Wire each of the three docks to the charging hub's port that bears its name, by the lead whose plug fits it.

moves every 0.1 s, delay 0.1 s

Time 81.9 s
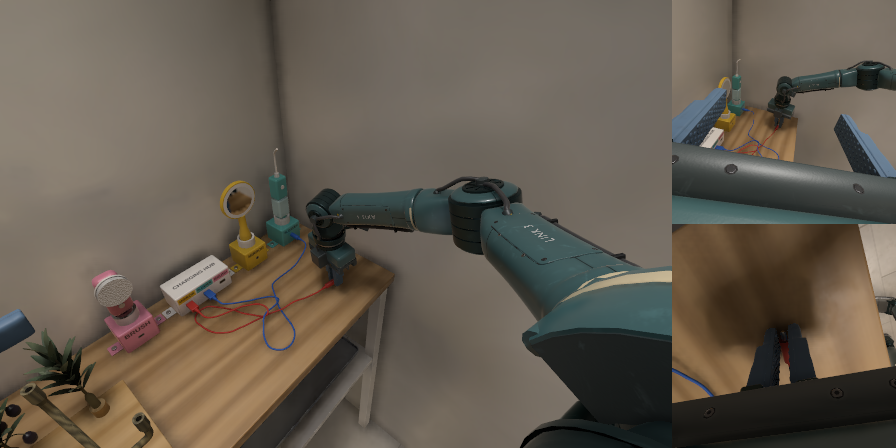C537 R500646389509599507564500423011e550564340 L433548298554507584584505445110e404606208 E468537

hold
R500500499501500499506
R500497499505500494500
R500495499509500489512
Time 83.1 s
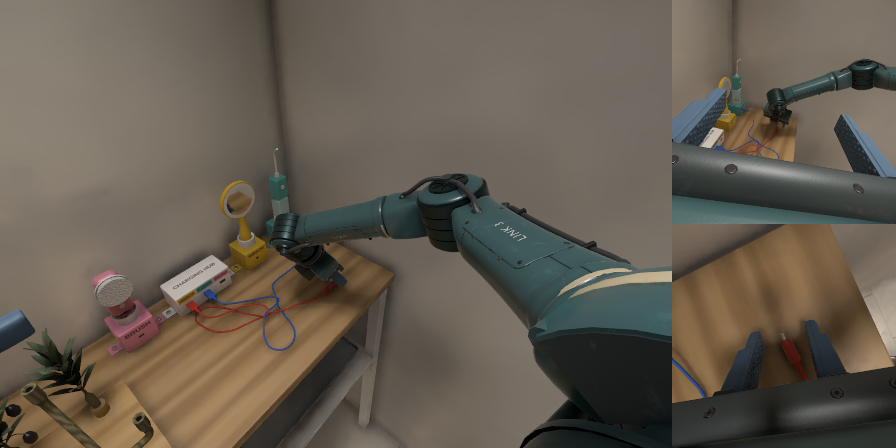C537 R500641389541584535564500423042e539562340 L433548298554507584584505445110e404606208 E468537

hold
R498501498499495500483
R496501496499489500500
R496501495499486500500
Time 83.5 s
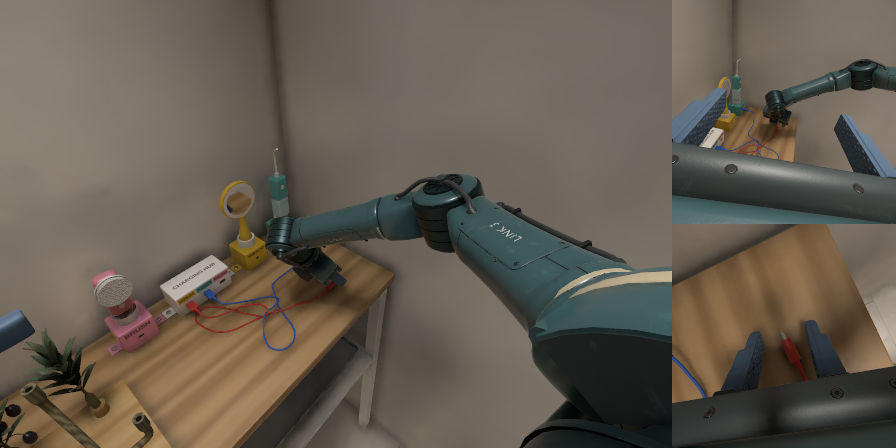C537 R500641389542583537566500425039e539562340 L433548298554507584584505445110e404606208 E468537

R496502495500487500500
R495502495500488500500
R496501496500490500500
R498500498
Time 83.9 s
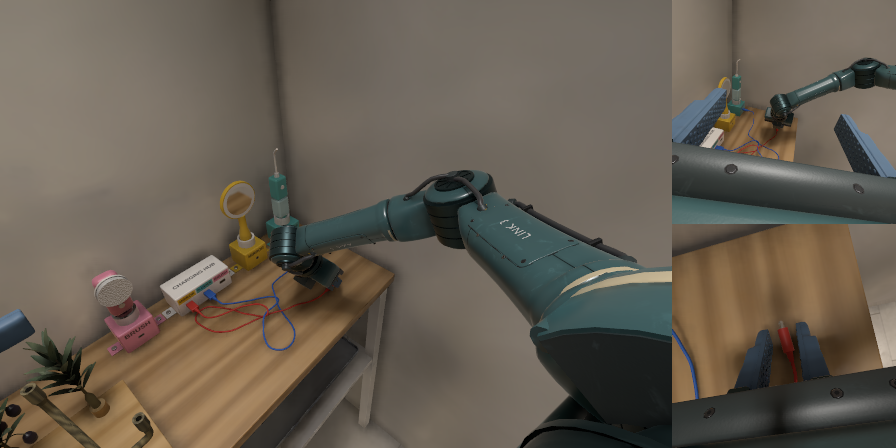C537 R498641386534583544579500439025e543561341 L433548298554507584584505445110e404606208 E468537

hold
hold
R500502500
R500504500
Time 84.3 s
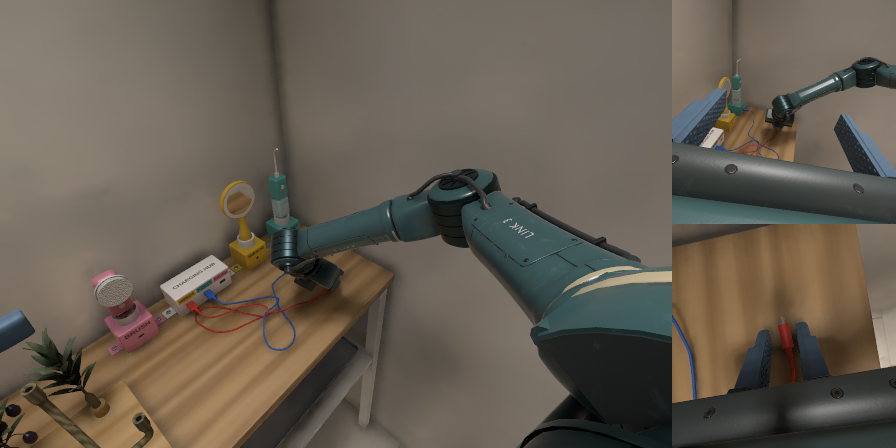C537 R497641386532583546582500443025e544560341 L433548298554507584584505445110e404606208 E468537

R500506500
R499506500
R499506500
R500506500
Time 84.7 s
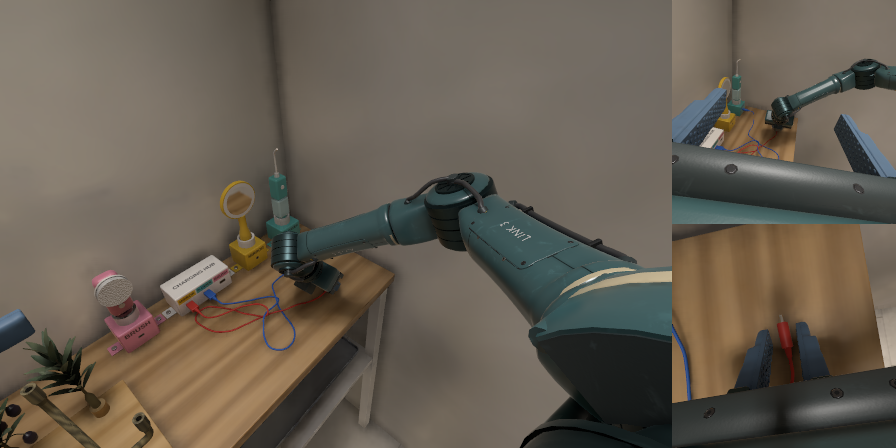C537 R497644386532583545582500442025e543562341 L433548298554507584584505445110e404606208 E468537

R501506500500499500500
R501506500
R500506500
R500500500
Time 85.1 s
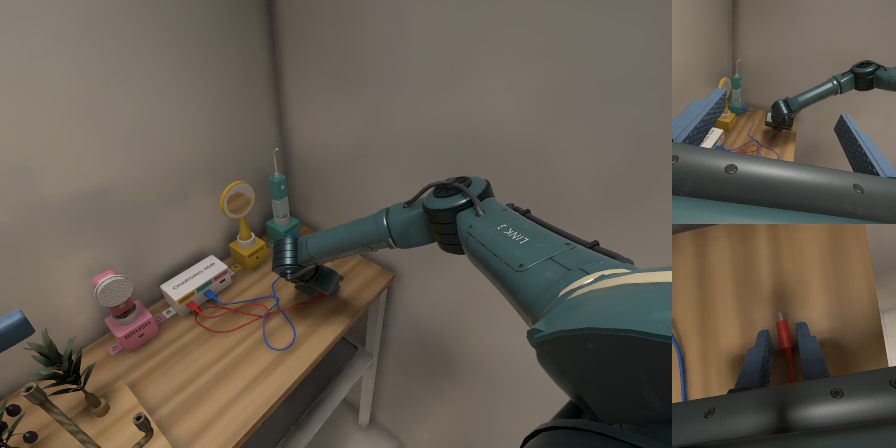C537 R497645386532583546582500443025e542563341 L433548298554507584584505445110e404606208 E468537

hold
hold
hold
hold
hold
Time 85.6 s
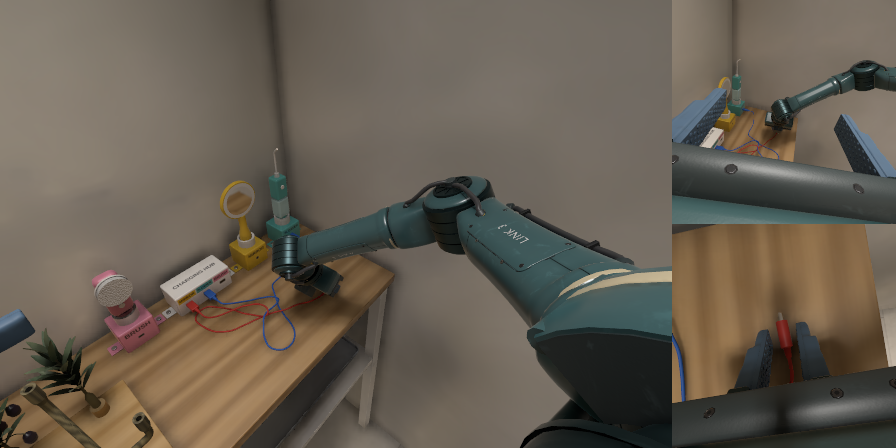C537 R497645386532583546582500443025e543563340 L433548298554507584584505445110e404606208 E468537

hold
R500499501500500500475
hold
hold
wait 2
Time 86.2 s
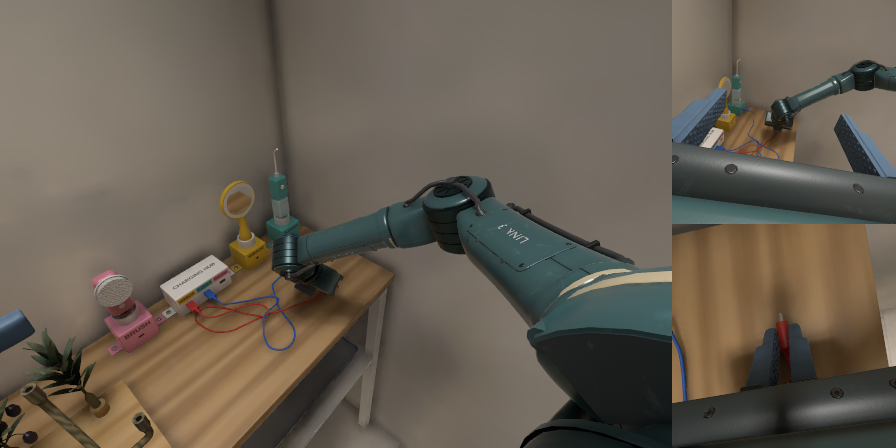C537 R497645386532583546582500443011e543563340 L433548298554507584584505445110e404606208 E468537

hold
R499493501500496501500
R497484502499490501500
R493477504499482501500
R488474506499476501500
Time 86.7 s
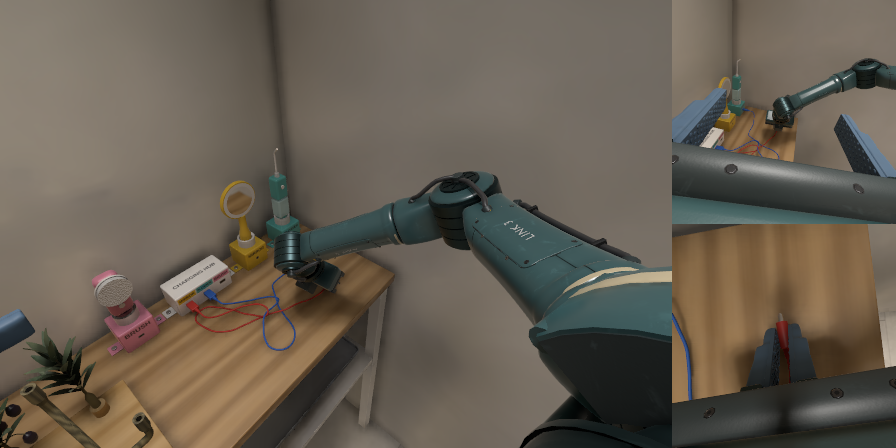C537 R497642386528583547586500449011e545560341 L433548298554507584584505445110e404606208 E468537

R483474508498473501500
R479477508498472501500
R475483508499472501500
R472489507500472500500e501490501
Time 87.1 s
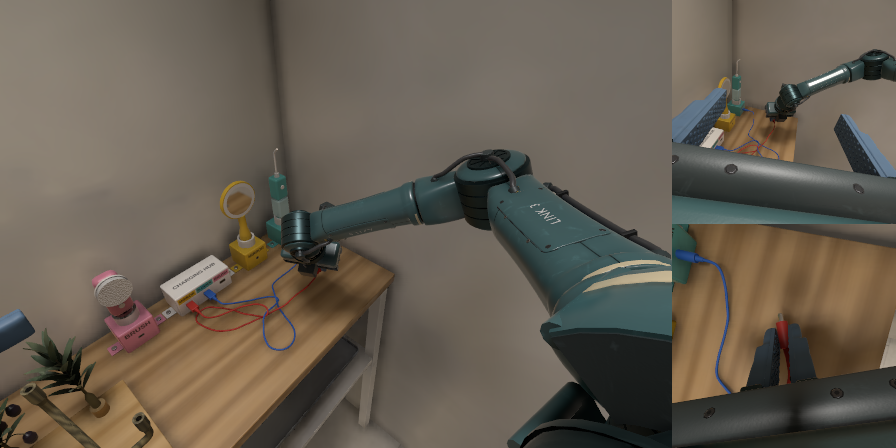C537 R490632389509585552599500484011e552554342 L433548298554507584584505445110e404606208 E468537

R469497506500471500500
R469503505500471501500
R472509505501472501500
R473513505502472501500
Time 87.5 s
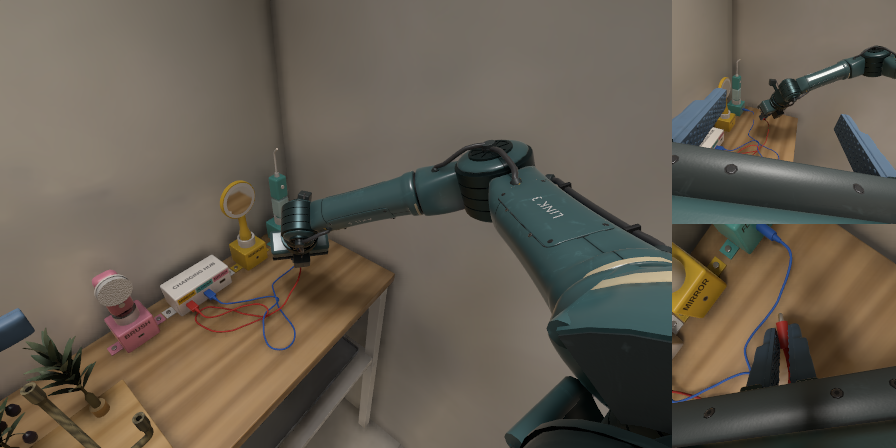C537 R478629392487585551597500525011e551552342 L433548298554507584584505445110e404606208 E468537

R474515504502472501500
R476515504501473501500
R480514505501475501500e489507498
R483512506502479502500e488508498
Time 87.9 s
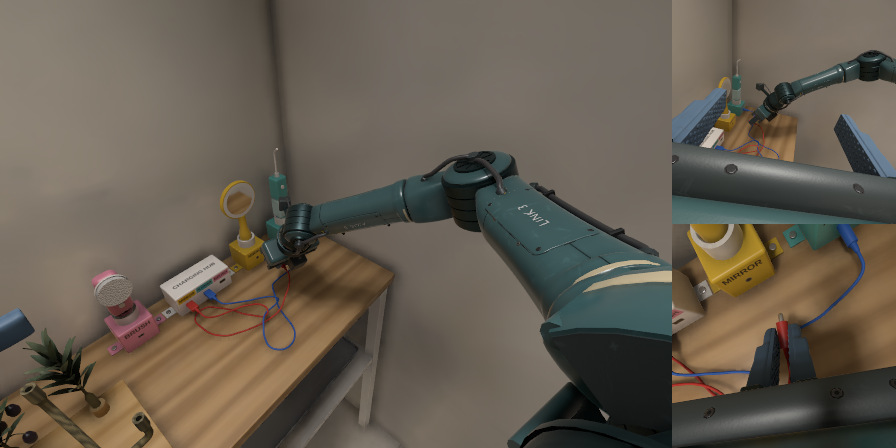C537 R467635394467584543579500561011e547556342 L433548298554507584584505445110e404606208 E468537

R487509506501485501500
R490507505501491500500
R494504503
R498502501500498500500
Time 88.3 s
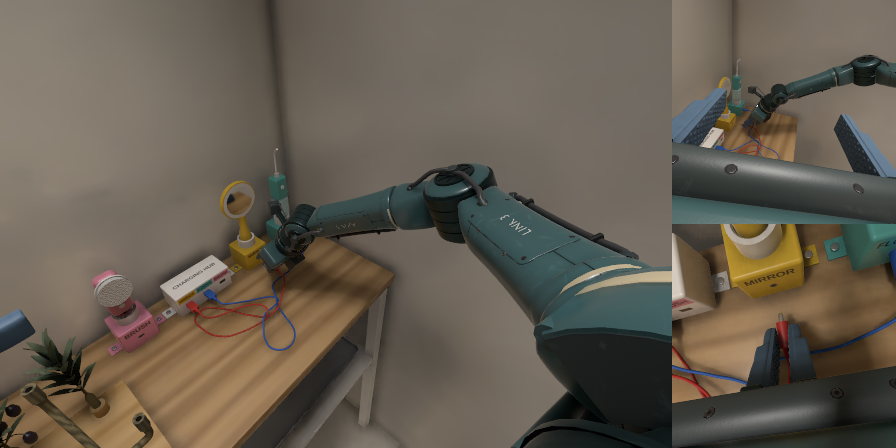C537 R461640396456583535563500577011e542559341 L433549298554507584584505445110e404606208 E468537

hold
R500500500500500500500
hold
R500500500
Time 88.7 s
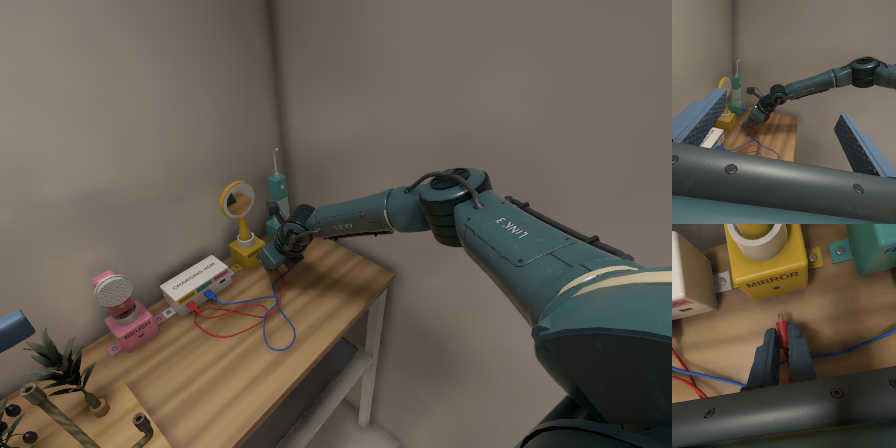C537 R460640397456583535562500578011e541560341 L433549298554507584584505445110e404606208 E468537

hold
R499500502
R497500503
R495500504
R496500504
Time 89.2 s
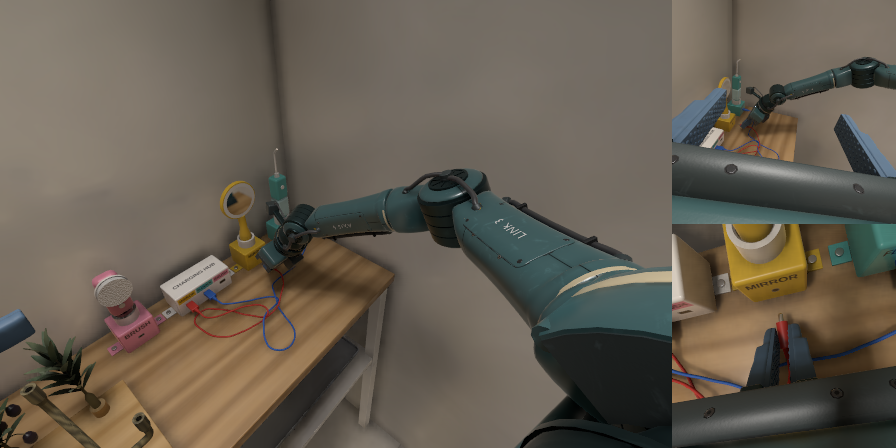C537 R460640397456583535562500578011e540560341 L433549298554507584584505445110e404606208 E468537

R496500504500501500500
R496500504
R495500503
R496500503
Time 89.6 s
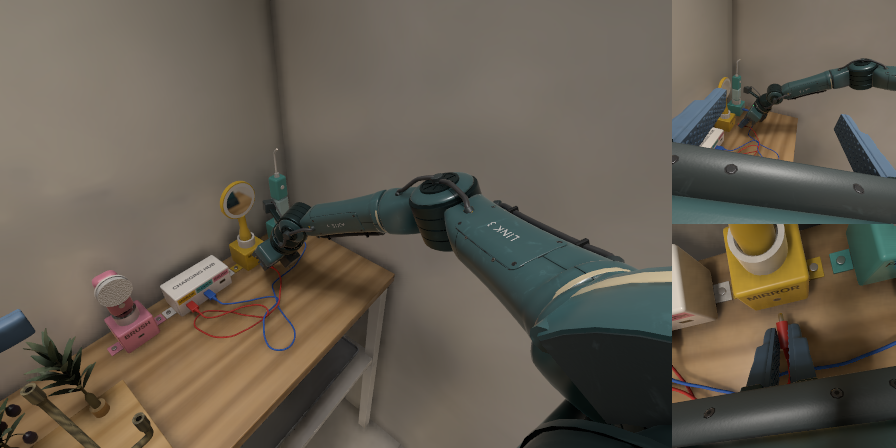C537 R458640399456583535563500578011e537561340 L433548298554507584584505445110e404606208 E468537

R496500503
R496500503
R497500503
R498500503
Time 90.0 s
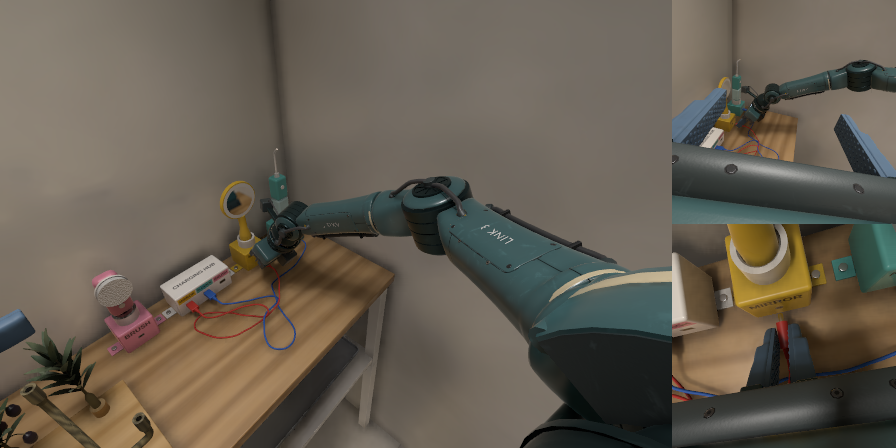C537 R456640400456583535563500578011e535563340 L433549298554507584584505445110e404606208 E468537

R498500502
R497500502
R497500502
R497500502
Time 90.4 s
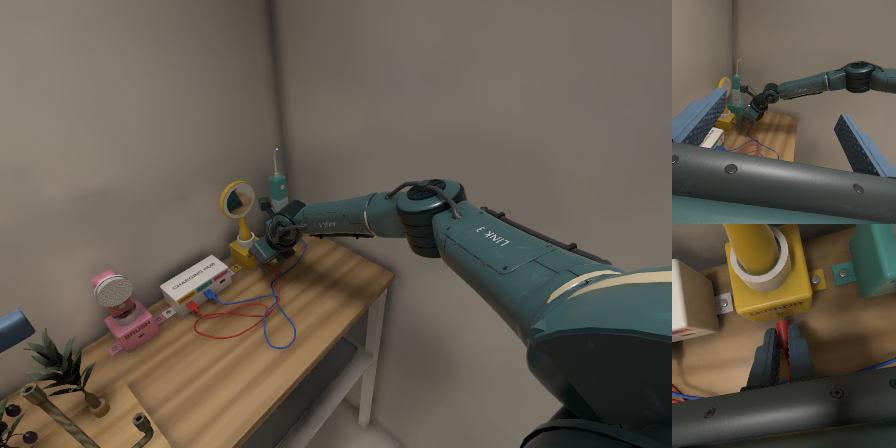C537 R455640401456583535563500578011e533563339 L433549298554507584584505445110e404606208 E468537

R496500503
R494500504
R493500506
R492501506
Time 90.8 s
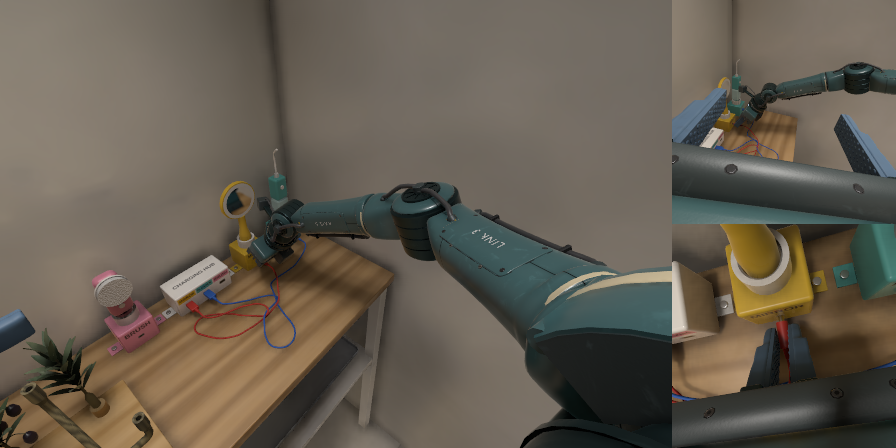C537 R454640402457583535563500578011e531564339 L433548298554507584584505445110e404606208 E468537

R492501507
R490501508
R490500508
R489500508
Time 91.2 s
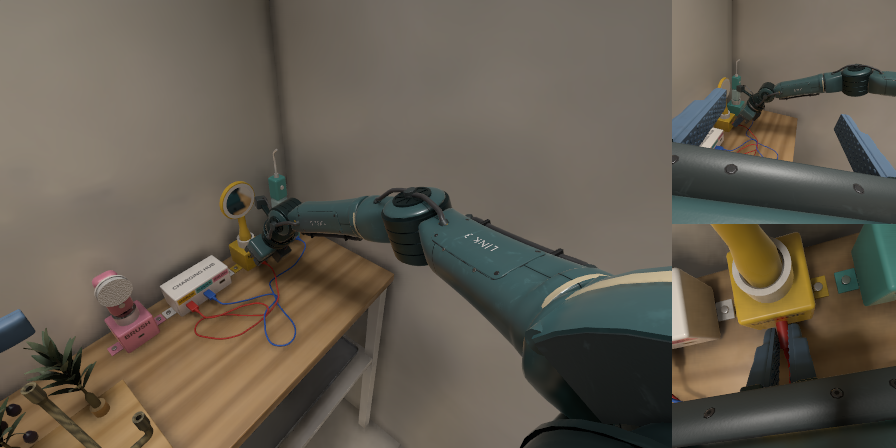C537 R453640403457584534563500578011e527565338 L433548298554507584584505445110e404606208 E468537

R488500510
R486500511
R486499511
R499503502500500500500
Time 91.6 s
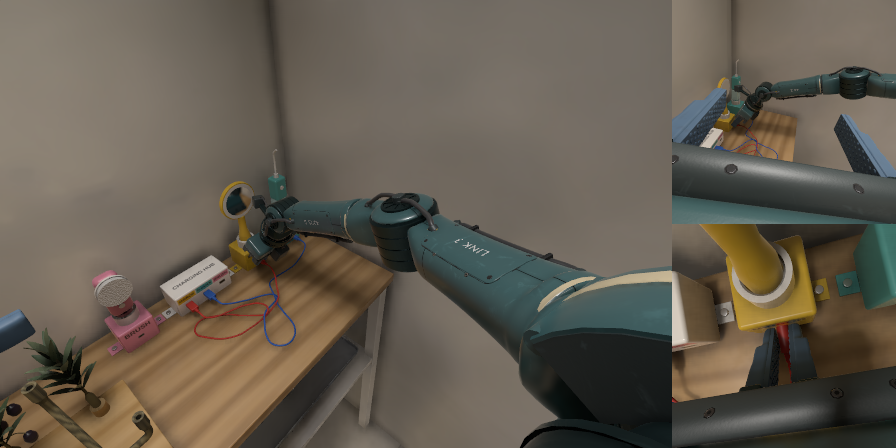C537 R452641404458585533562500578011e523567337 L432548298554507584584506445110e404606209 E468537

hold
hold
hold
hold
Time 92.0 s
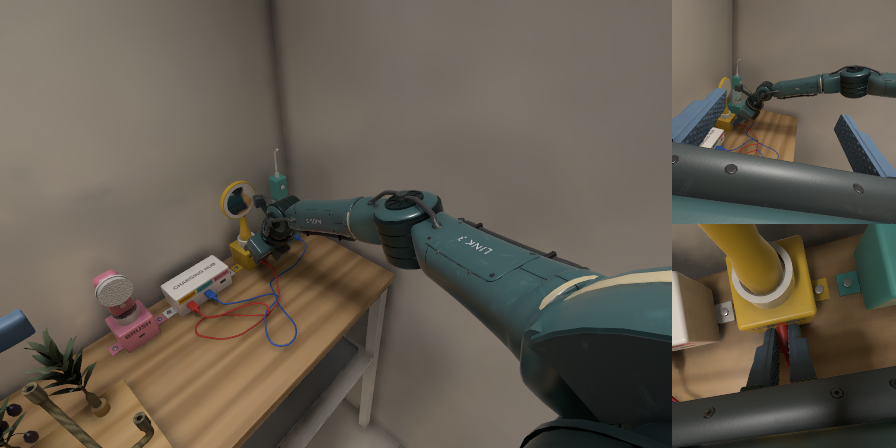C537 R453640404459585532562501578011e525566337 L433548298554507584584505445110e404606208 E468537

hold
R499503501
R500503500
hold
hold
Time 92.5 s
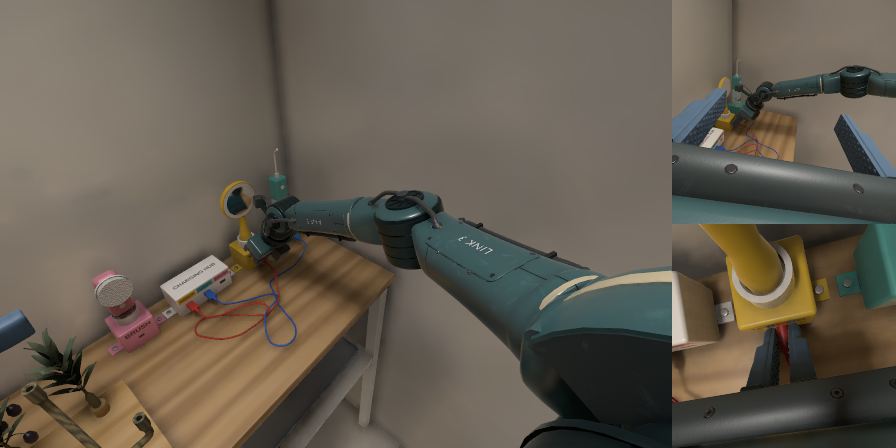C537 R453640403458585533562501578011e526566337 L433548298554507584584505445110e404606208 E468537

R500500500
hold
hold
hold
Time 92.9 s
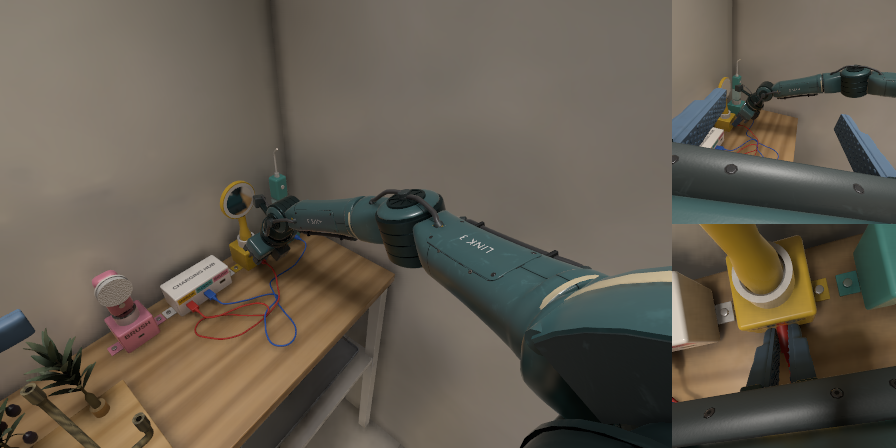C537 R453640403458585533562501578011e526565337 L433548298554507584584505445110e404606208 E468537

R500500500500500500512
hold
hold
hold
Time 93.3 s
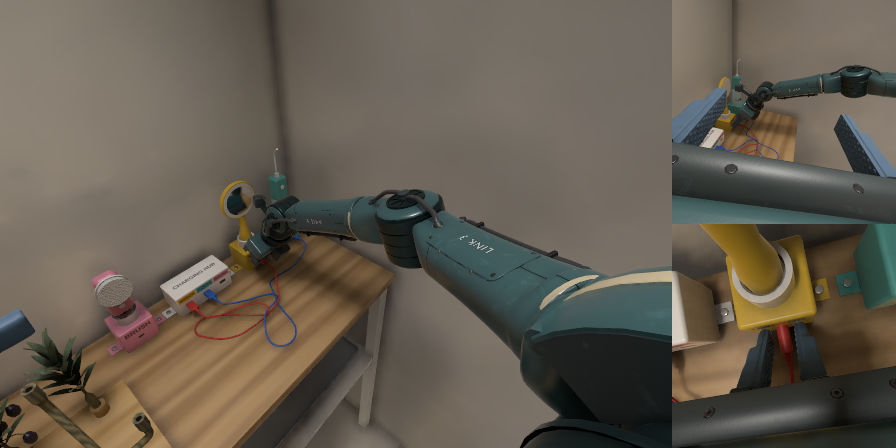C537 R453640403458585533562501578023e526566337 L433548298554507584584505445110e404606208 E468537

hold
R505494498501500501500
R513486494501499502519
R525483489503499504500
R535486484505498506500
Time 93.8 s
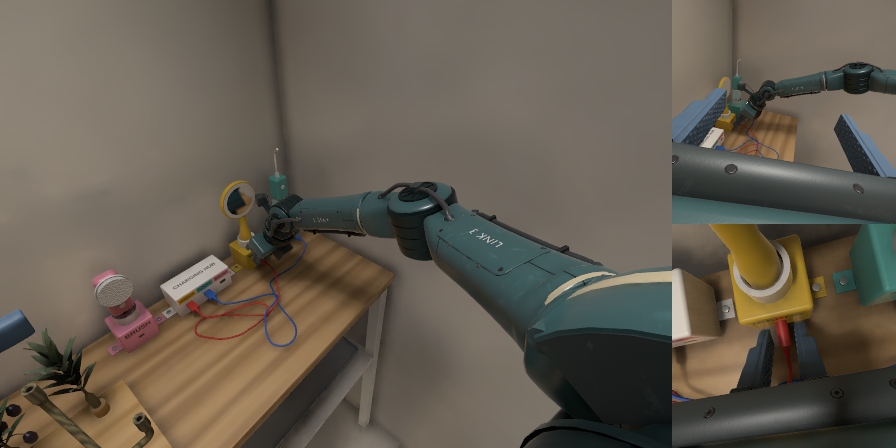C537 R455638402457584533562501578026e533563339 L433549298554507584584505445110e404606208 E468537

R542491480506498508500
R546496476506498508500
R549501473506499508500
R549504471505499507500
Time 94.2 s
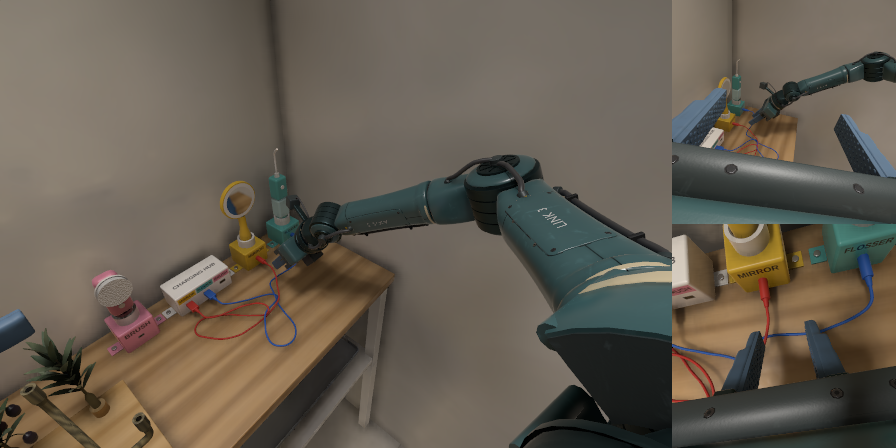C537 R472634394448576539560500580042e559556341 L433549298554507584584505445110e404606208 E468537

R549504471504500506500
R548503470503501504500
R545501470503501503500
R540499473502501502500
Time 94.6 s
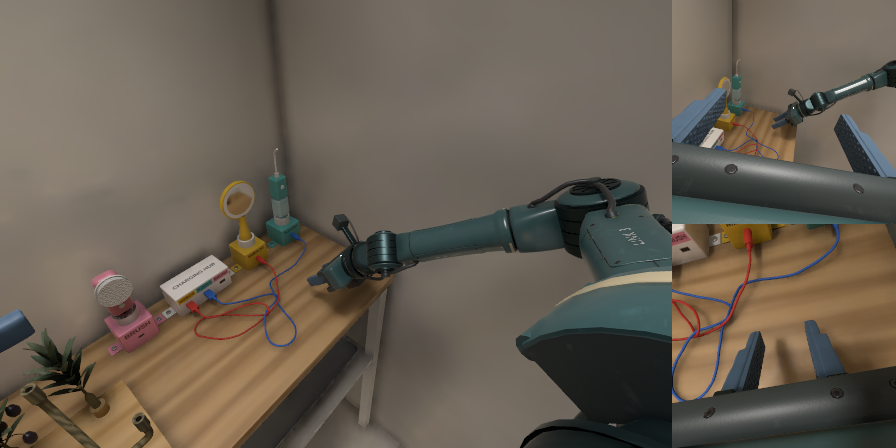C537 R492635382442569544561501579042e584560331 L433548298554507584583505445110e404606208 E468537

R532498478501501501500e532497476
R523498485501501500500e522500481
R515499490500501499500
R507500496
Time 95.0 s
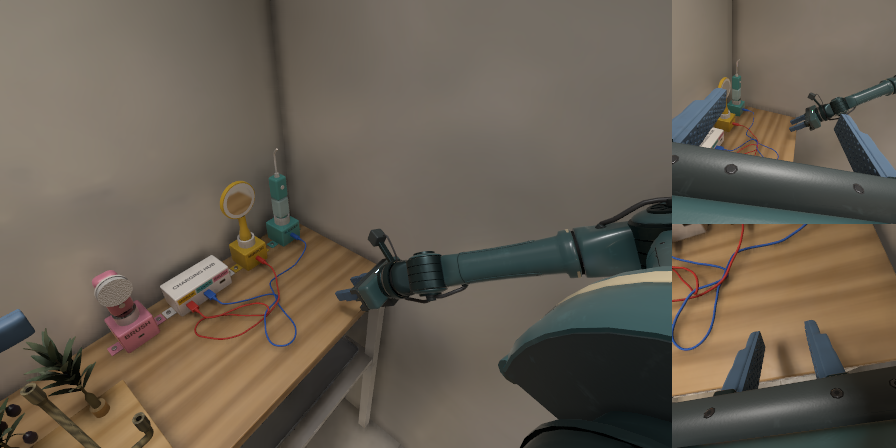C537 R506635372442567546562500578042e598559320 L433548298554507584584505445110e404606208 E468537

hold
hold
hold
hold
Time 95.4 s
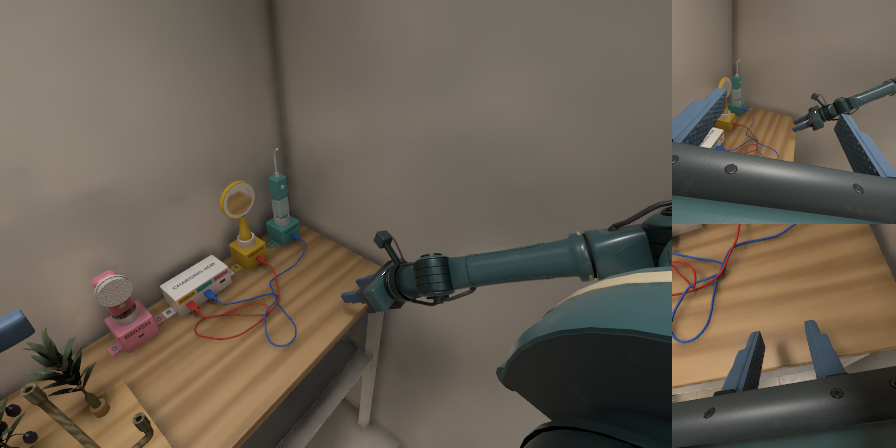C537 R508635371442567546563500578042e600559319 L433548298554507584584505445110e404606208 E468537

Re502506496
Re504510493
Re504512492
Re503511493
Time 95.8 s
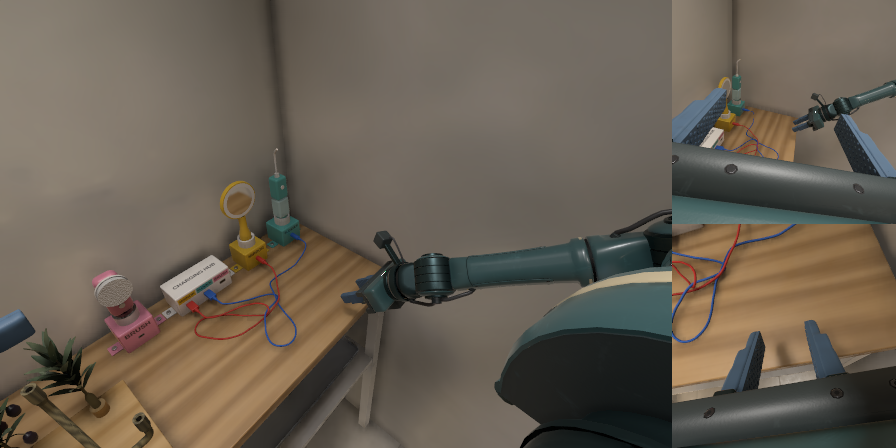C537 R508635371442567546563500578042e600561318 L433549298554507584584505445110e404606208 E468537

Re503512492
R499499500500499500500e503513491
Re502515490
Re501516490
